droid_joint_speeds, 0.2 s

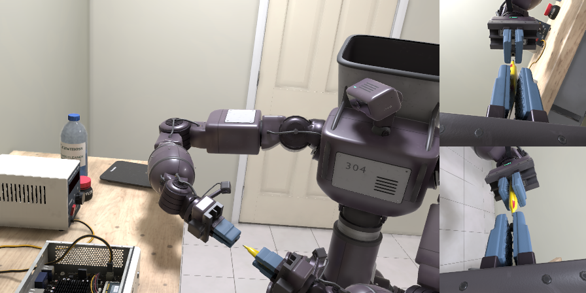R joints 47 82 -33 109 -24 46 -156, 613 -244 1002, 13 96 -25, 34 19 92, 6. L joints 55 5 -22 85 -69 55 -155, 623 -163 982, -13 -96 25, -17 -23 -96, 10. Torso joints 156. Camera 1403 36 1516, -87 -37 -34, -42 90 10

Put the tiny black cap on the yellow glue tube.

[0.02, -0.04, -0.02, 0.03, -0.04, -0.08, 0.01, 0.93, 0.00, 0.00, 0.00, 0.00, 0.00, 0.00, 0.00, 0.90, 0.000]
